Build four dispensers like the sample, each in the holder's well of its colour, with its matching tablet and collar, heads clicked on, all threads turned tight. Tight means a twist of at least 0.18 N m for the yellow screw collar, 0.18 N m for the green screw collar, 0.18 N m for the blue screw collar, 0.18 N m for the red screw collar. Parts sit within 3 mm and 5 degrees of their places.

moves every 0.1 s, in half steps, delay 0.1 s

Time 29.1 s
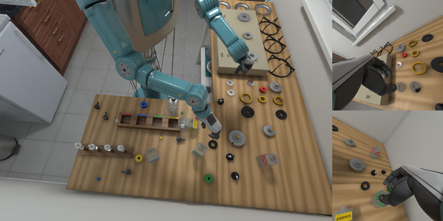C565 R549676307500600500569500427029t515524624i524569625m506569625e467625357 L602677391500600500412500453030t515476624i524431625m506430625e549621445

hold
Re498518496 Le504520504
Re497522494 Le504524504
Re497526494 Le504528504
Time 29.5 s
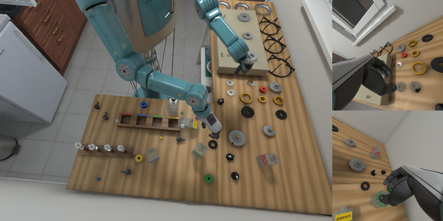C565 R549676307500600500569500427029t515524624i524569625m506569625e466627356 L602677391500600500412500453030t515476624i524431625m506430625e549623446

Re499524494 Le506526503
R500498500e499528494 L500498500e506530503
Re501530492 Le506534501
Re501532492 L500498500500498500500e508536501
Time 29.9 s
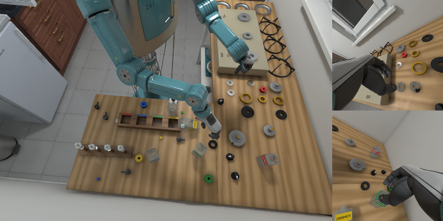C565 R549676307500600500569500427029t515524624i524569625m506569625e466633355 L602677391500600500412500453030t515476624i524431625m506430625e550630446

Re503534492 Le510536499
Re503534490 L502500500500500500500e510538499
Re505534489 Le510538499
Re505534489 L500498500e510536497
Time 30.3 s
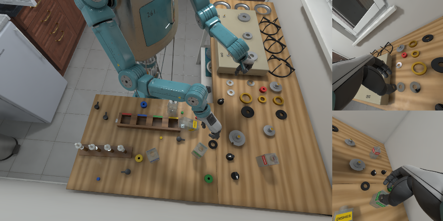C565 R549676307500600500569500427029t515524624i524569625m506569625e466641353 L602677391500600500412500452030t515476624i524431625m506430625e552638446

R502498500e507534489 Le511534495
Re507534489 Le511536495
Re507534489 Le501540488
Re509534487 L500498498e477546475
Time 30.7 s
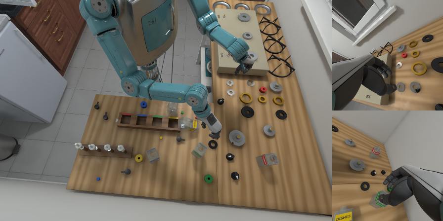C565 R549675307500600500569500427029t515524624i524569625m506569625e467648351 L602677391500600500412500453030t515476624i524431625m506430625e554646446

Re509534487 L500500498e460548465
Re511534489 Le462544464
Re511532489 Le468540466
R500500500e511532487 Le474536467
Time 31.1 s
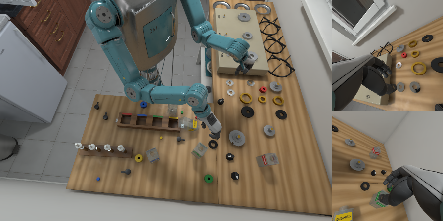C565 R549675307500600500569500427029t515524624i524569625m506569625e469656348 L602677391500600500412500453030t515476624i524431625m506430625e548656439

Re512532486 Le478534468
Re514530486 Le484532470
Re514530486 Le489530471
Re514528486 L500500500e491526475
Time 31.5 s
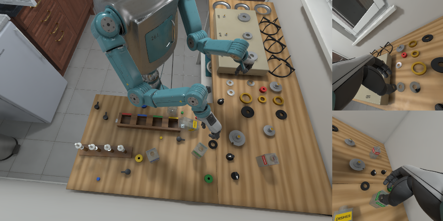C565 R549675307500600500569500427029t515524624i524569625m506569625e472663345 L602677391500600500412500452030t515476624i524431625m506430625e544663432

R500500500e513522488 L500502500e491522479
R500502500e509518491 Le492516481
Re507516491 Le492514485
Re507512493 L500502500e495512489
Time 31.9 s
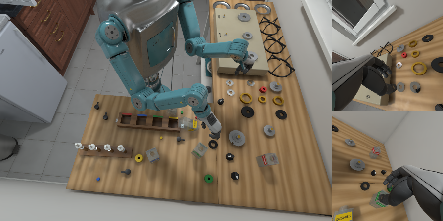C565 R549676307500600500569500427029t515524624i524569625m506569625e475668342 L602677391500600500412500452030t515476624i524431625m506430625e542668427

Le497508490
L500502500
hold
hold
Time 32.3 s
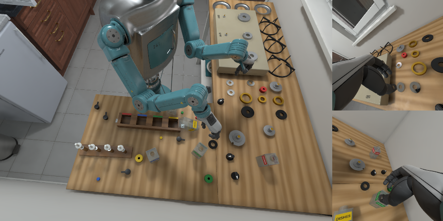C565 R549676307500600500569500427029t515524624i524569625m506569625e476670341 L602677391500600500412500452030t515476624i524431625m506430625e541670425

hold
hold
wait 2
B500500497
B499500488
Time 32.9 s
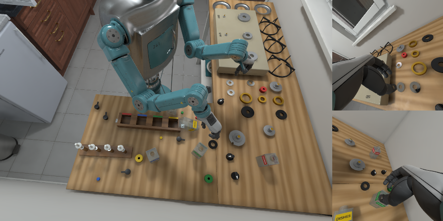C565 R549676307500600500569500427029t515524624i524569625m506569625e476670341 L602677391500600500412500452030t515476624i524431625m506430625e541670425

B497500477
B496500466
B495501456
B494501447
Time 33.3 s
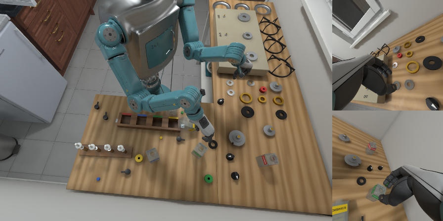C565 R539676303500600500564500423029t515524624i524569625m506569625e468670342 L597677383500600500409500458030t515476624i524431625m506430625e539670421

B493501440
B492500434
B491500429
B491501426
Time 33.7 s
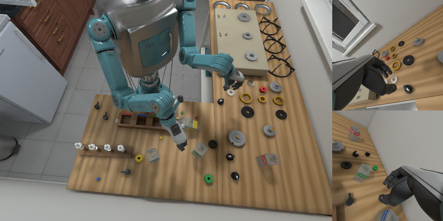C565 R509676295500600500548500413029t515524624i524569625m506569625e447670346 L581677363500600500403500476030t515476624i524431625m506430625e531670411

B491501424
B491501425
B492501428
B492501432
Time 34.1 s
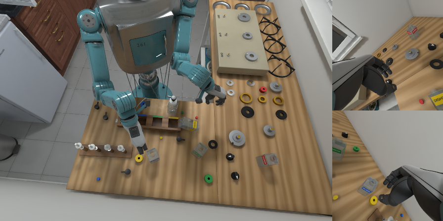C565 R470676293500600500527500404029t515524624i524569625m506569625e421670357 L556677342500600500400500499030t515476624i524431625m506430625e518670401

B493501437
B493501444
B494500452
B496500462
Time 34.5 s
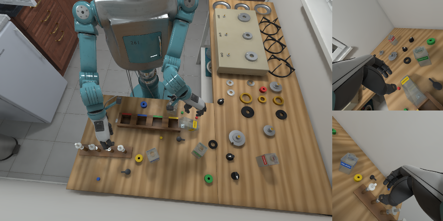C565 R437676298500600500507500400029t515524624i524569625m506569625e402670371 L531677329500600500402500519030t515476624i524431625m506430625e506670394

B497500473
B498500484
B499500494
hold
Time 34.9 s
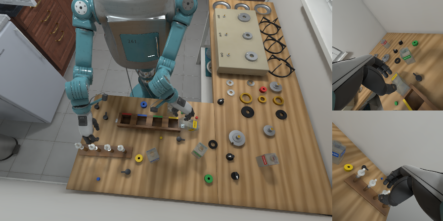C565 R423676303500600500498500400029t515524624i524569625m506569625e395670378 L519677325500600500404500528030t515476624i524431625m506430625e500670392

hold
hold
hold
L512508503493514511500t500503500i500497500m500497500e521522510
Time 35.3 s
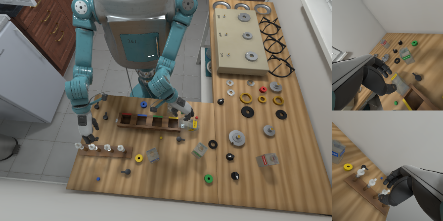C565 R423676303500600500498500400029t515524624i524569625m506569625e395670378 L519677325500600500404500528030t515476624i524431625m506430625e500670392

L525516503485528524500t500508500i500491500m500492500e547544519
L533520504480538533500t500514500i500486500m500487500e568554526
L535522504476542537500t500517500i500484500m500484500e582554533
L535524504476544537500t500515500i500486500m500486500e589550538
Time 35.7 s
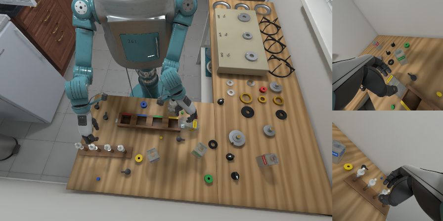C565 R423676303500600500498500400029t515524624i524569625m506569625e395670378 L522679325488599493409492541041t515481625i524425626m506425625e508677396

L535524504476546537500e594544541
L536526502476546539500e596536545
L536526502476544539500e597528551
L534526502474544539500e595518553
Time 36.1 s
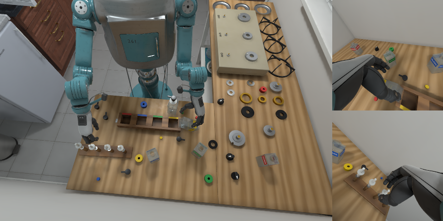C565 R422676303500600500498500400029t515524624i524569625m506569625e394670378 L529685326454588485436479574074t515498625i524409626m506409625e528687405

L534526500474546539500e595508551
L536528500476544539500e577498537
L538528500477544541500
L536528498477544541500
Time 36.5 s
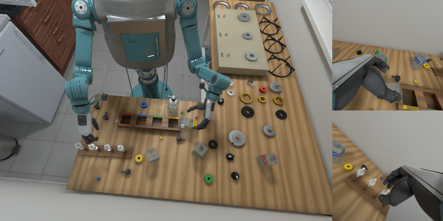C565 R423676303500600500498500400029t515524624i524569625m506569625e394670378 L535690326428569491471482594075t515498625i524408626m506409625e548689415

L532526496476542537500
L526524497478536533500
L520518498483528526500
L510510499491516513500
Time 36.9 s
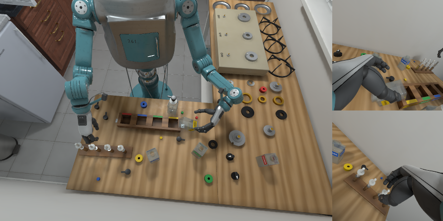C565 R423676303500600500498500400029t515524624i524569625m506569625e394670378 L542695327411546507505495600075t515498625i524408626m506409625e554683410

hold
hold
L500500500500500500500
hold
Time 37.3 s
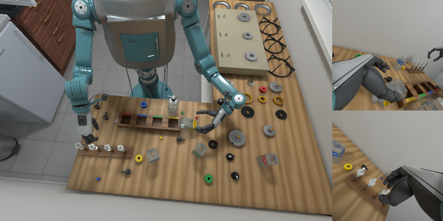C565 R422676303500600500498500400029t515524624i524569625m506569625e394670378 L543695327409541511513500599075t515498625i524408626m506409625e555680406

hold
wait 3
L492520501
L484540502
L480552502
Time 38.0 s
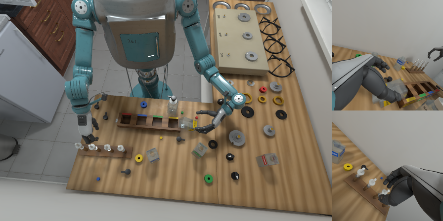C565 R422676303500600500498500400029t515524624i524569625m506569625e394670378 L543697327409541511513500599075t515498625i524408626m506409625e555680407

L482552502
L486548502
L492542501t500498500i500502500m500503500
L496536500t500496500i500504500m500505500
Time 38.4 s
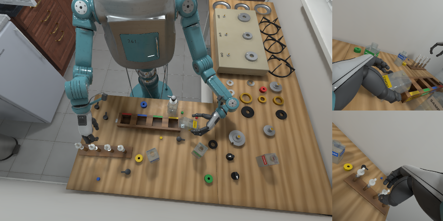C565 R422676303500600500498500400029t515524624i524569625m506569625e394670378 L539708327409541512513500599075t515498625i524408626m506409625e553682407

L496532500i500504500m500505500
L498520500t500496500i500504500
Lt500501500i500499500m500501500
Lt500493500i500503500m500504499
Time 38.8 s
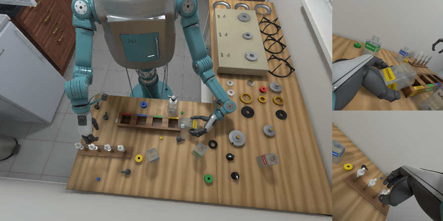C565 R422676303500600500498500400029t515524624i524569625m506569625e394670378 L538714327409541512513500599066t515495625i524413626m506414625e552681406

Lt500499500i500502500m500502500
L500500500t500496500i500504500m500505500
Lt500497500i500505500m500505501
Lm500505500
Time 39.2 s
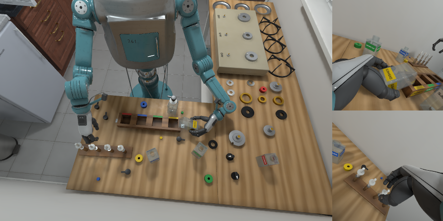C565 R422676303500600500498500400029t515524624i524569625m506569625e394670378 L538714327409541512513500599061t515492625i524415626m506416625e553681406

Lt500496500i500505500m500505500
Lt500496500i500505500m500505500
Lt500496500i500505500m500505500
Lt500501500i500505500m500500499
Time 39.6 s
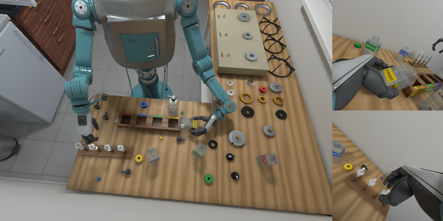C565 R422676303500600500498500400029t515524624i524569625m506569625e394670378 L538714327409541511513500599050t515488625i524422626m506423626e552681406

Li500502500
Lt501489499i499504499m500505499
Lt501478497i499508499m500511498
Lt502471494i499512497m500514496
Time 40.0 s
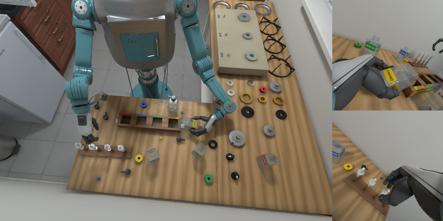C565 R422676303500600500498500400029t515524624i524569625m506569625e394670378 L538714327409541511513500599049t515488625i524424626m506424625e552681406

Lm500513496
Lt502472494i499514497m499515496
hold
hold
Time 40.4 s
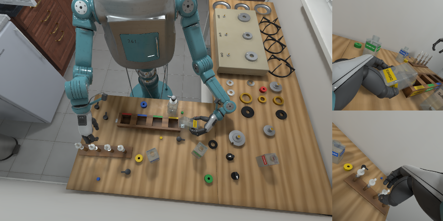C565 R422676303500600500498500400029t515524624i524569625m506569625e394670378 L538714327409541512513500599046t515486624i524425625m506425625e552681406

L502476500
L502450500
L502436500
L502432500
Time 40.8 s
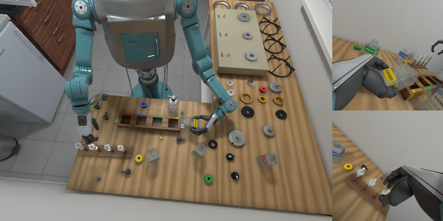C565 R422676303500600500498500400029t515524624i524569625m506569625e394670378 L538709327409541511513500599046t515486624i524425625m506425625e552682407

L498430500500500500500
L490432501500500496500
L484448504497500474500
L482466504492500453500
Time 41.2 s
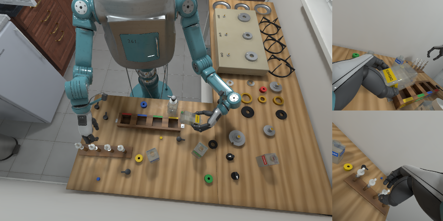C565 R423676303500600500498500400029t515524624i524569625m506569625e394670378 L538694327410543511512500599046t515486624i524425625m506425625e552683408

L478476503491500441500
L474478503493500438500
L470480504493500440500
L470480504491502441500e501496492
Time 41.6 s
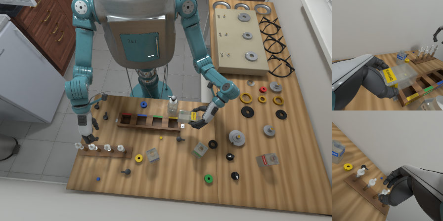C565 R423676303500600500498500400029t515524624i524569625m506569625e394670378 L534690328431572508512500599046t515486624i524425625m506425625e554684411

L468484504491502441500e496494486
L466488504493500440500
L466490504493500438500
L464494504493500438500
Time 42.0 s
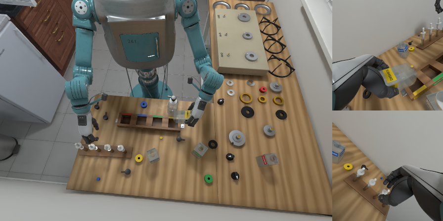C565 R422676303500600500498500400029t515524624i524569625m506569625e395670378 L529687328475597503512500599046t515486624i524425625m506425625e554682408

L462498504493500440500
L458504505493500440500
L456508505493498438500
L454512503493498438500
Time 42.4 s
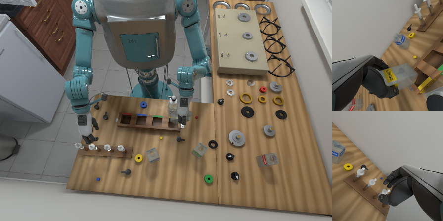C565 R422676303500600500498500400029t515524624i524569625m506569625e395670378 L522687329521598498512500599046t515486624i524425625m506425625e551679402

L456516503493498438500
L458518503493498440500
L464514504494498448500
L472510503495500460500
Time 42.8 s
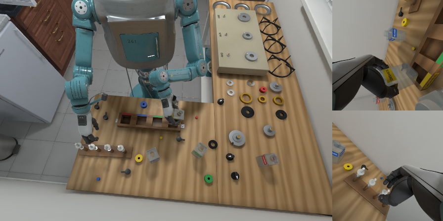C565 R422676303500600500498500400029t515524624i524569625m506569625e395670378 L514689330562578494510500600046t515486624i524425625m506425625e542677396

L484506502497500478500
L494504501
hold
hold
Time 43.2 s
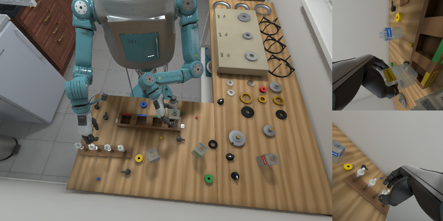C565 R422676303500600500498500400029t515524624i524569625m506569625e395670378 L511690330576564493509501600046t515486624i524425625m506425625e537676393

Lt500472494
hold
hold
L504508496511500505500
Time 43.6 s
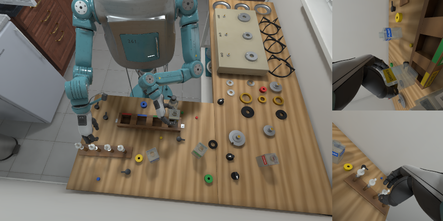C565 R422676303500600500498500400029t515524624i524569625m506569625e394670378 L511690330576565493509500600046t514486624i524425625m506425625e537676393

L505516489519500510500
L505518487520500512500
L505516489518500512500
L503514494511500509500
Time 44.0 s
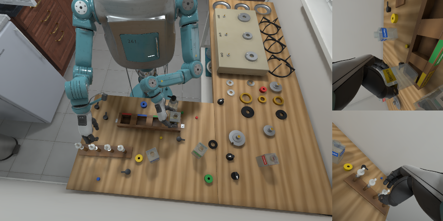C565 R422676303500600500498500400029t515524624i524569625m506569625e394670378 L512693329572569500509490599046t514486624i524425625m506425625e536675393

L503510494
L505508493500500500500
L509506491
L507506491
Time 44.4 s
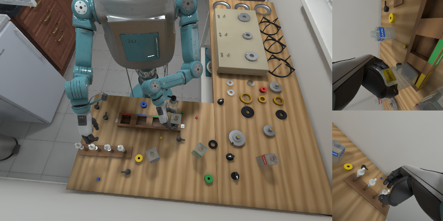C565 R422676303500600500498500400029t515524624i524569625m506569625e394670378 L512696327569572504510486598046t514486624i524425625m506425625e536675393

L505506493
L502506498498500498500t503472494m500515495
L498510502493500495500
L493514507491500493500
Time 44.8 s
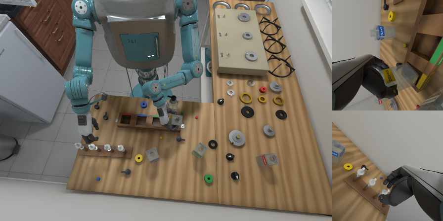C565 R422676303500600500498500400029t515524624i524569625m506569625e394670378 L514697326570571503509487599046t513486624i524426625m506425625e536675393

L491514509489500491500
L491516509487500489500
L491518511486502488500
L493516509489502491500
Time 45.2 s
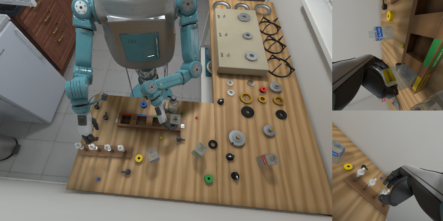C565 R422676303500600500498500400029t515524624i524569625m506569625e394670378 L512700328575566497508494599046t514486624i524426625m507425625e535678395

L495514507493500495500t504472494i498512498
L496512504496500496500
L496512502
hold
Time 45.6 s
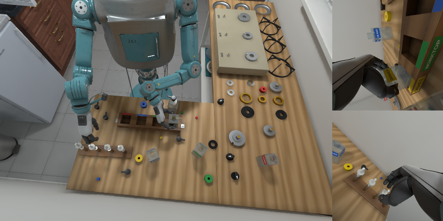C565 R422676303500600500498500400029t515524624i524569625m506569625e395670378 L511703329578562494509499600046t516486624i523425625m506425625e535680397

hold
L500502500
hold
Lt502479497i499510499m500512497
L500502502t500493499i500503499m500504499
L501502506t500501500i500499500m500499500
Lt500501500i500499500m500499500
Lt500501500i500498500m500498500
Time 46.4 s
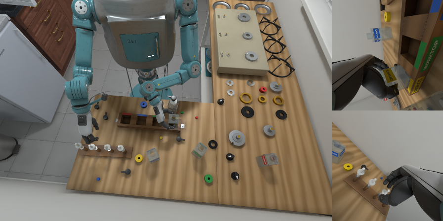C565 R422676303500600500498500400029t515524624i524569625m506569625e394670378 L511703330578562494509499600048t515487624i523424625m506424625e535680397

Lt500502500i500498500m500498500
L498500500t500505500i500494500m500494500
L484498502t500508500i500490500m500489500
L468494502t500505500m500491500
